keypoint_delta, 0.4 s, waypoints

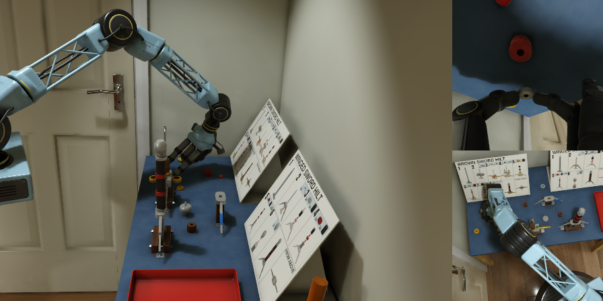R -108 755 1730, -39 90 22, -62 -7 -78, 23, tips 0 -27 158, 30 110 169, 0 19 160, -30 105 171. Camera 791, 2 37 93, 100 -4 0

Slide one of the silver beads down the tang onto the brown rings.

R480394470492500488510502511t500502499i500506496m500496498r500502498
